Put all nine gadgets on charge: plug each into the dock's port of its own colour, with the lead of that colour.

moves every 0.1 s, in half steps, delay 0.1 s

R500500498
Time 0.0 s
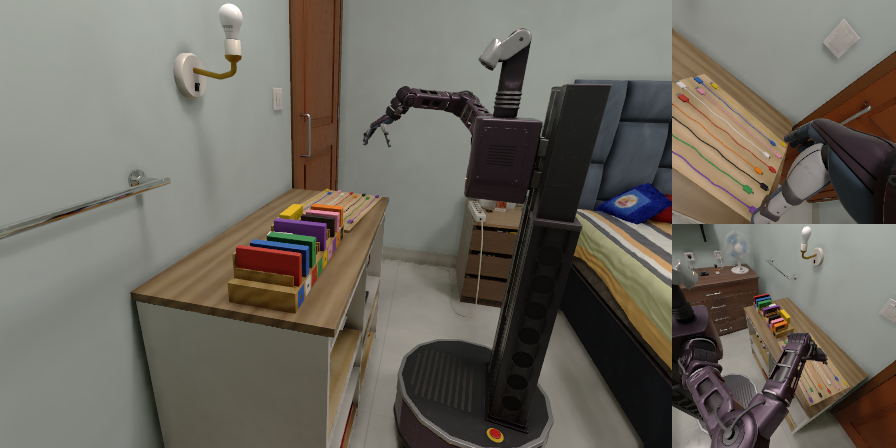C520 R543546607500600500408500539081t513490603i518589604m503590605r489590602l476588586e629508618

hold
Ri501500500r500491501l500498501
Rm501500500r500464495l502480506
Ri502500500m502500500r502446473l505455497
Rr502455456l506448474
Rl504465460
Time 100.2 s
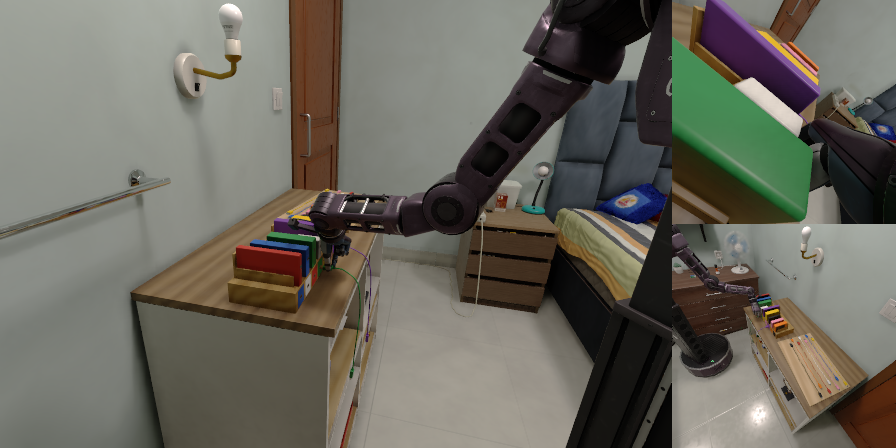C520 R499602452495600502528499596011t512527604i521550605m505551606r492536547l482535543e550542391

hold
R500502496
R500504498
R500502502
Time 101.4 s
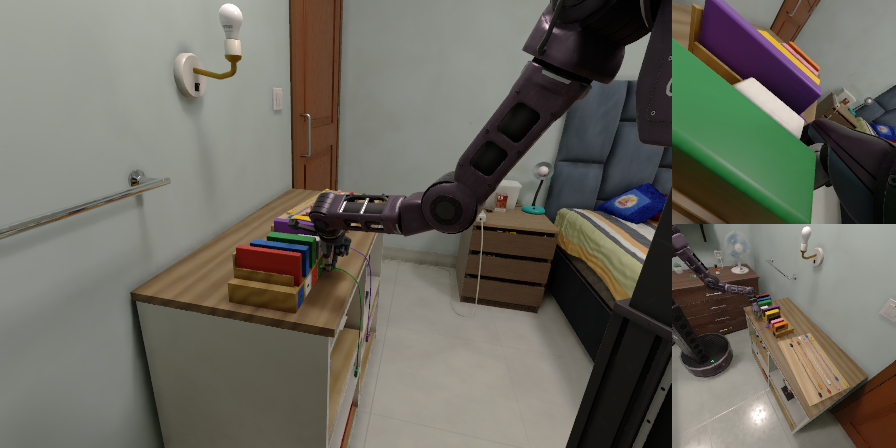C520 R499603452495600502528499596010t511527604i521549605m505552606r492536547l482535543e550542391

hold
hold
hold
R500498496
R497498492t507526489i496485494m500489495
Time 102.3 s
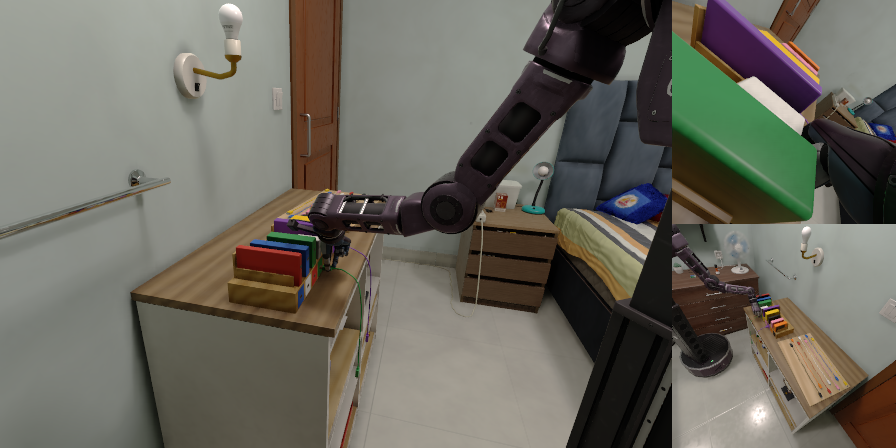C520 R499603452495600503529499596009t512529604i519550605m503551606r492536547l482535543e549542391

R478498499
R478498499500500502500t507527488m500484493
hold
hold
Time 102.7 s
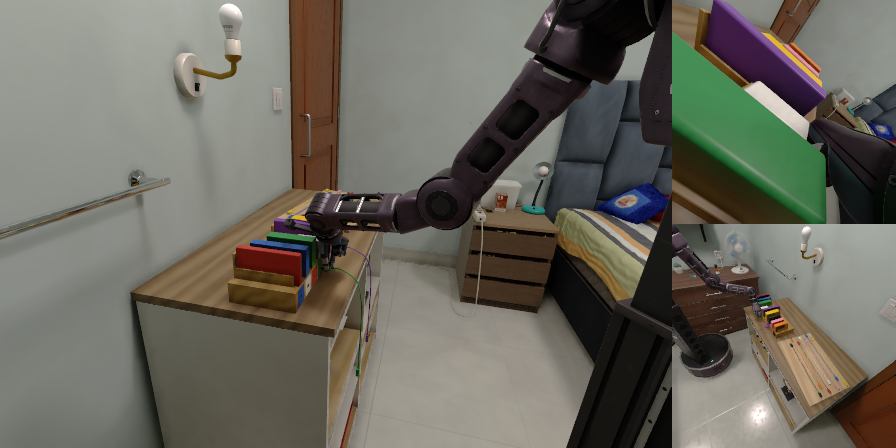C520 R497603452496600502529499596010t510529604i518550605m506552606r492536547l482535543e547540392

Rt511527488m497483492
hold
hold
R489500495t510529487m502487494
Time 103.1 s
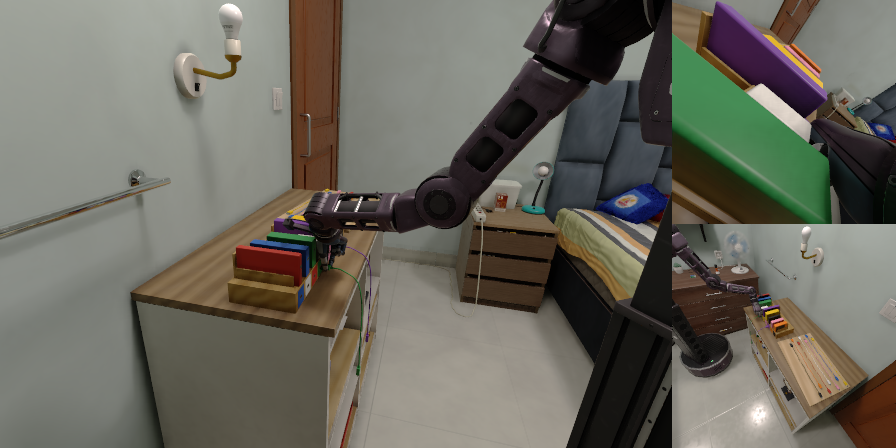C520 R497603452496600502529499596010t510527605i518550605m502550606r492536547l482535543e546540392

Rm503489495
hold
Rm500488494
R494500497t504515495i500490496m499493497
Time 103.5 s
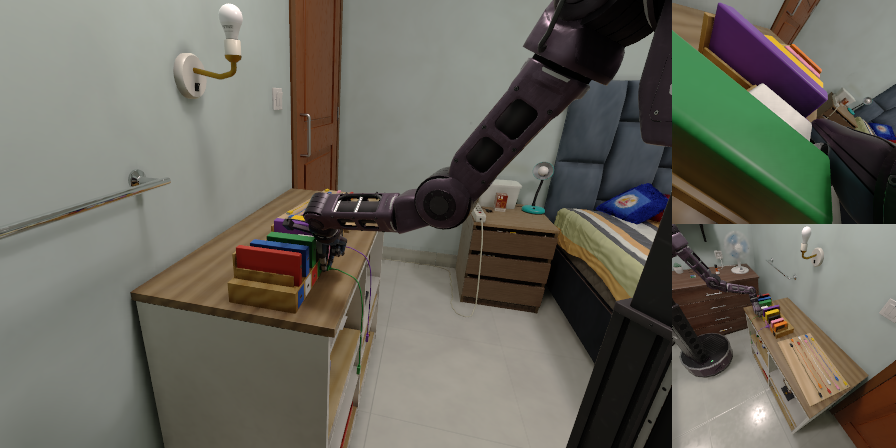C520 R497603452495600502529499596010t511527605i518550605m505550606r492536547l482535543e547540392

R499500494t500499500i499500500m499500500
R501500494t500498500i499502500m499502500
Rt500496500i499504500m500504500
R503492496t501492500i500508500m500508499r500500501l500500501
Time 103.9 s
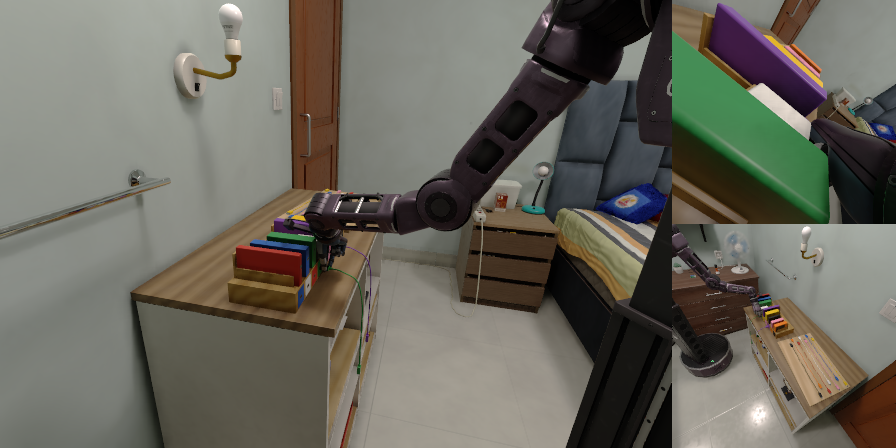C520 R497603452495600503529499596014t511526605i518552606m504552607r492536547l482535543e548541391

R507478495500498500500t501494500i502509500m501508499r500500503l501498502
R514470496500490502500i502505500m501505499r500499504l500499503
R526470497498480504500t501500500i502500500m501501500r500498506l501498504e557518503
R534470500499472506500m500499500l500499505
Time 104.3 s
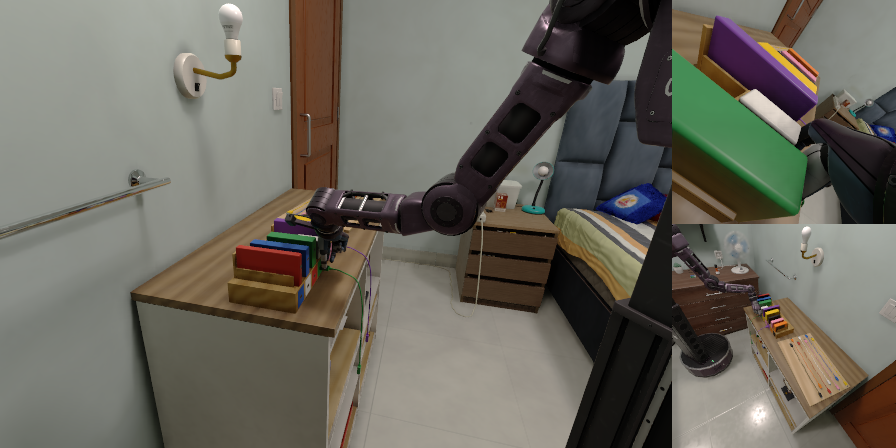C520 R498599451494600502526499597028t512519605i519560606m505560605r492536550l482534545e551543390

R538470499499468506500
R540470499501466506500m500499500r500500502
R538470499501464506500r500500501
R540470499499464506500
